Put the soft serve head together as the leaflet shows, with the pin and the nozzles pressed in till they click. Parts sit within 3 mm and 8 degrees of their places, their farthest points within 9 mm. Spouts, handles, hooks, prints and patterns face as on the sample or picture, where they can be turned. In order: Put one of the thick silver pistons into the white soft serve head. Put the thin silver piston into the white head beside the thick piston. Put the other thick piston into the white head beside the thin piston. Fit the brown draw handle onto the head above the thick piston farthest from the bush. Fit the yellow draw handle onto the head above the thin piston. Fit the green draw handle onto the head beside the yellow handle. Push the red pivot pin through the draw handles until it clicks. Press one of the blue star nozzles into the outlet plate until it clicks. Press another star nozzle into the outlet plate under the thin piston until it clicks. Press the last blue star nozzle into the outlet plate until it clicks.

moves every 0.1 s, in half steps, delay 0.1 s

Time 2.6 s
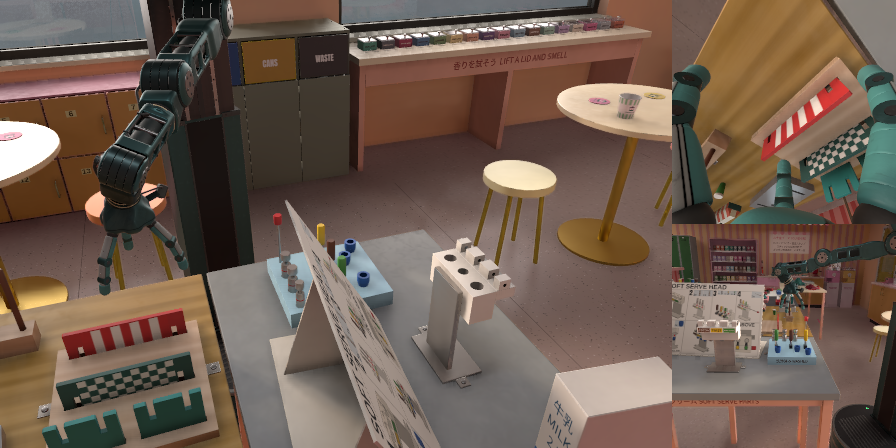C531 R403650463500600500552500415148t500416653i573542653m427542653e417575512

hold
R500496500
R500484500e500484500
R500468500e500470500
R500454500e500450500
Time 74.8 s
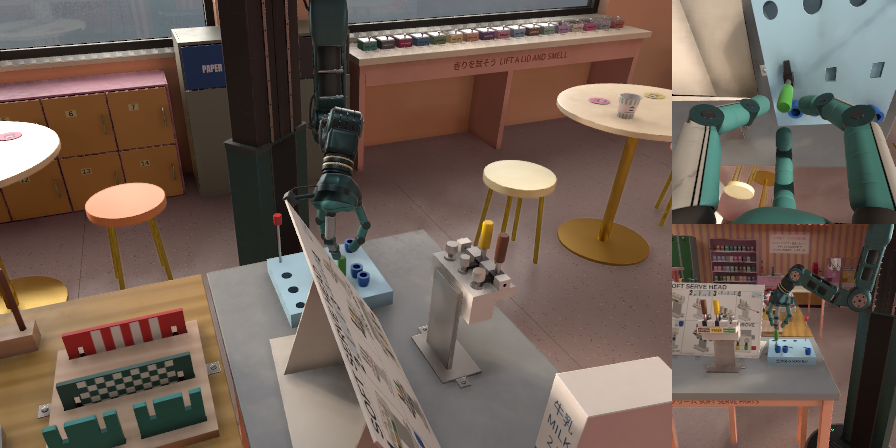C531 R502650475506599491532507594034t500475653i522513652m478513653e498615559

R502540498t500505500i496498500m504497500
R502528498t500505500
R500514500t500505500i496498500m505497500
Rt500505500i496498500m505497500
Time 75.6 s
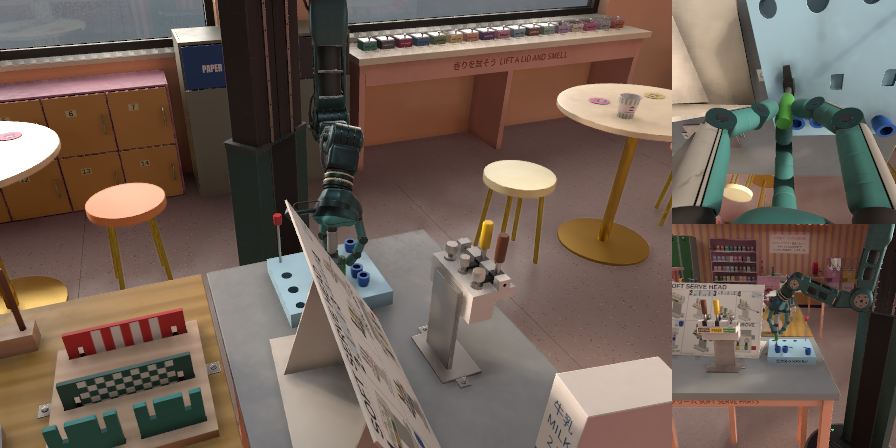C531 R502657475506599491532506595016t500485653i515509653m486508653e497615561

R500502500t500510495i489494494m513493493
Rt500518490i480488487m523487485
Ri480489487
hold
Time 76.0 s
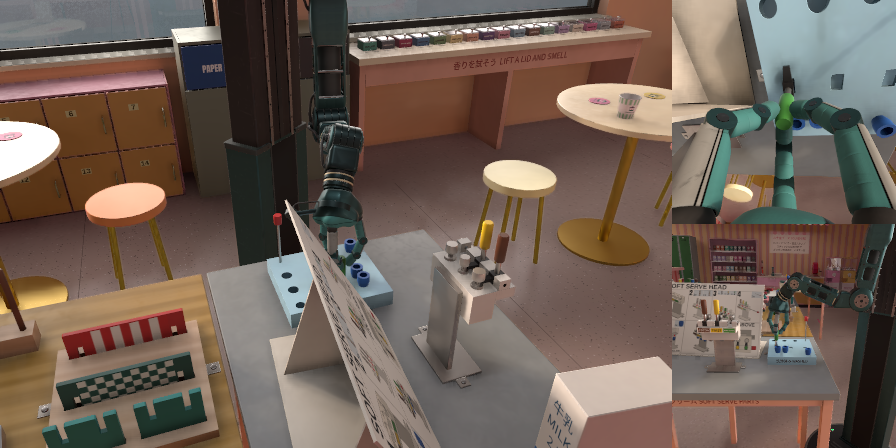C531 R502657475506599491532506595012t500486652i513508652m488507652e497615561

R500498500
R500492500
R502482498
R509466496502500502500
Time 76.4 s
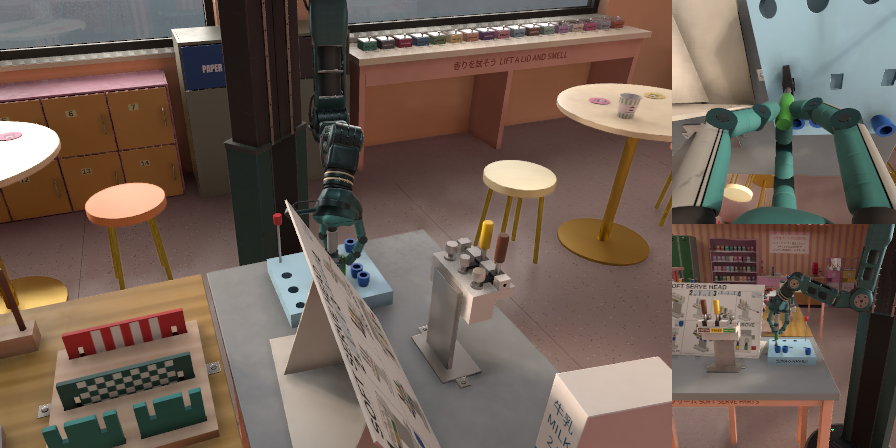C531 R502656475506599491532506595012t500486652i513508652m488507652e498615561

R520450492
R536434487
R553422481
R570420478502500500500
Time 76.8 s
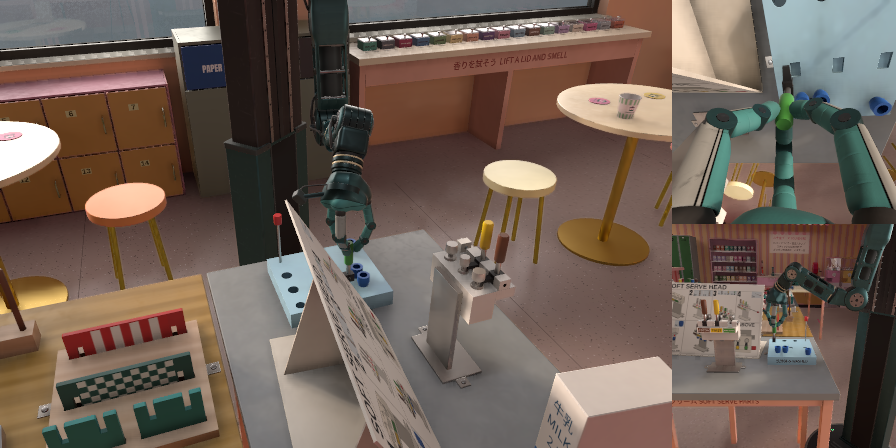C531 R508645473505600492532506595012t500486652i513508652m488507652e499615556

R583424477
R591428477502500498500
R593430477
R593430477502498498500
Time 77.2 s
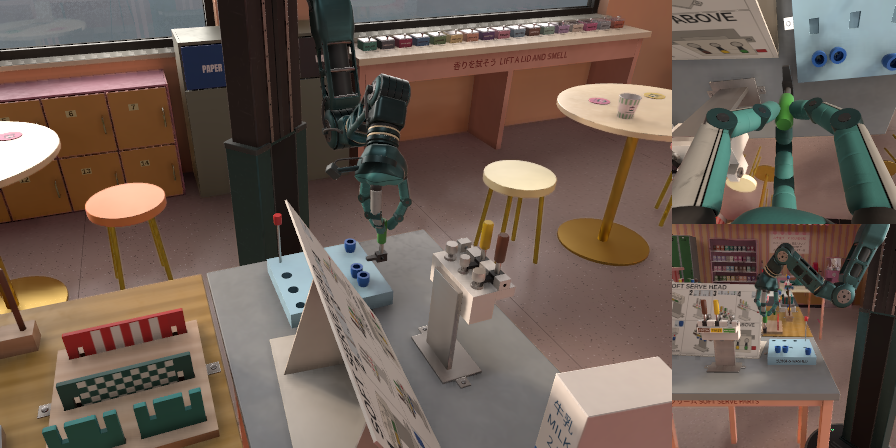C531 R525630468505600493532505595012t500486652i513508652m488507652e506611542

R593430477
R593432475
R593434475
R593442469
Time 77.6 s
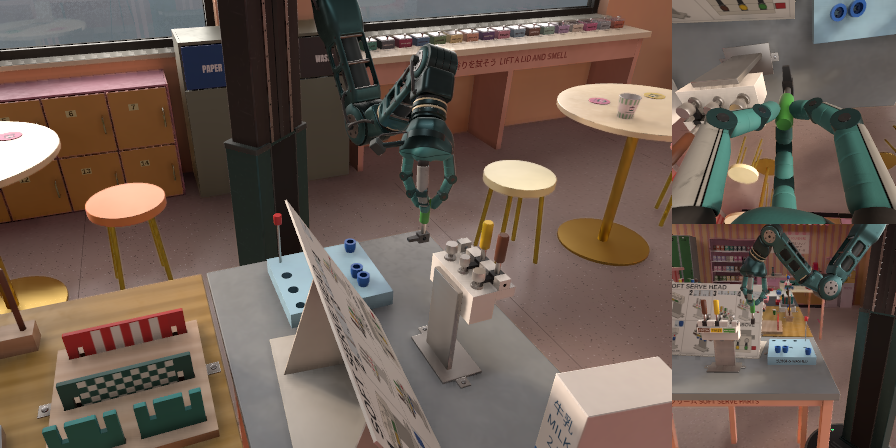C531 R544616464505600493531505595012t500486652i513508652m488507652e519603529

R592456465498502500500
R582478462
R567496465496502499500
R545508473t500518491i478488485m524486484
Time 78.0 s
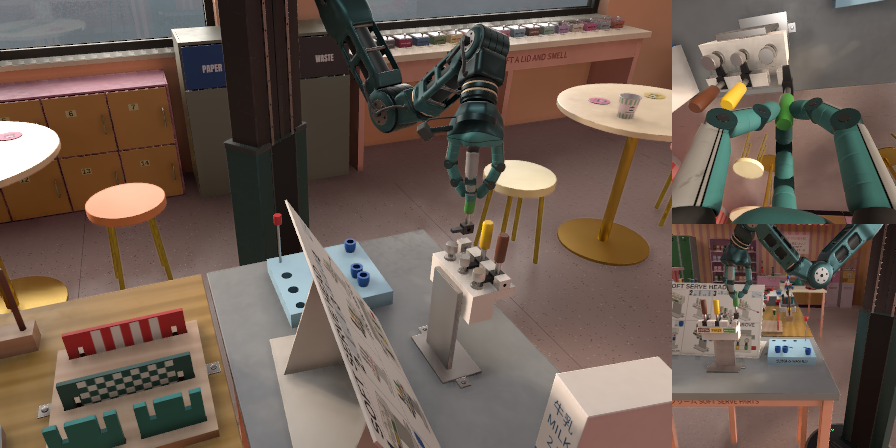C531 R561608456505600493532505595012t500486652i513508652m488507652e532592521

R527512481t500520489i475486482m526485481
R510510490t500519490i477487484m525485483
Rt500515492i480489487m521487486
hold
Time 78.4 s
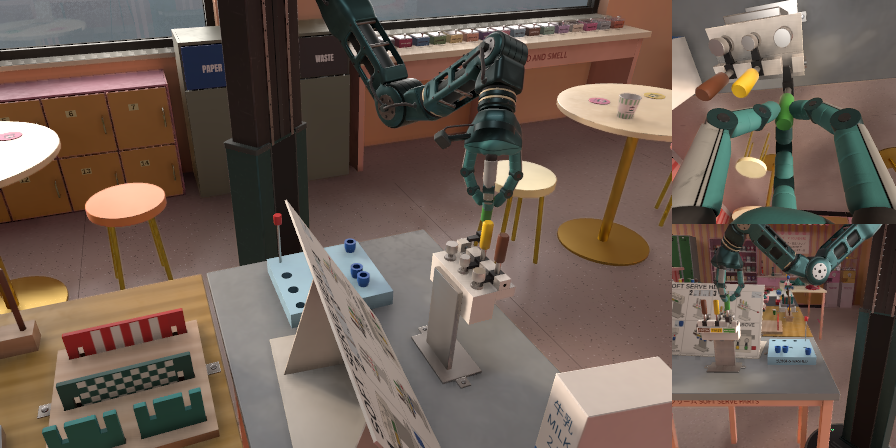C531 R567610453505600492532506594012t500487652i513508652m488507652e535588519

hold
R500502500500498502500i480489487
R502506498
R502516498502498502500
R500524500502498500500
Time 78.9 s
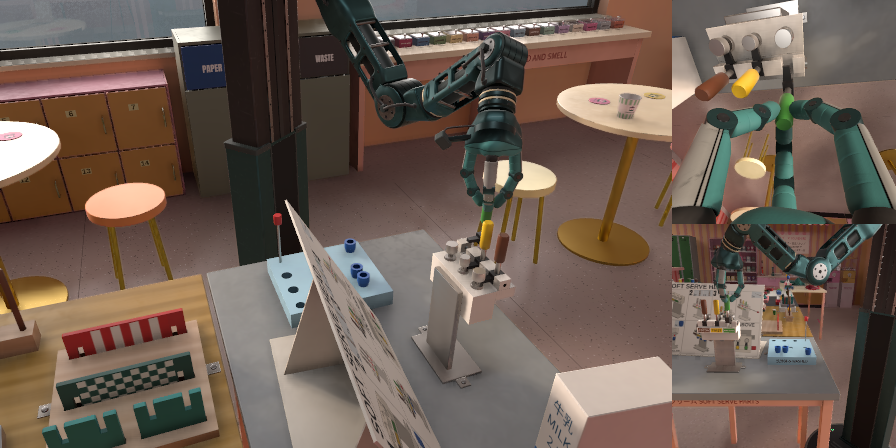C531 R567611453505600492531506595012t500487652i513508652m488507652e535589519

R496524499
R494516499
R496508499
hold
